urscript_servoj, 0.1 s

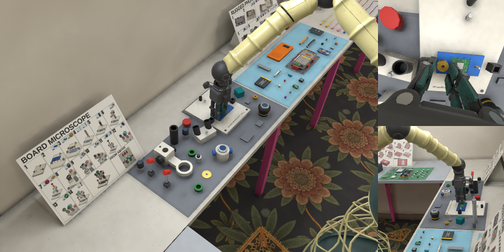R joints 126 38 23 96 -59 -50 69, 774 -373 58, 0 0 -100, -64 -77 0, 31. Torso joints 579. Camera 677 793 1204, 13 -67 -73, -98 -20 0
servoj([2.2032, 0.6636, 0.4046, 1.6780, -1.0270, -0.8704, 1.2110])
rq_move(185)
set_torso([0.579])

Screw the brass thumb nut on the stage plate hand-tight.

servoj([2.1880, 0.6955, 0.4412, 1.6778, -1.0649, -0.9046, 0.9749])
rq_move(168)
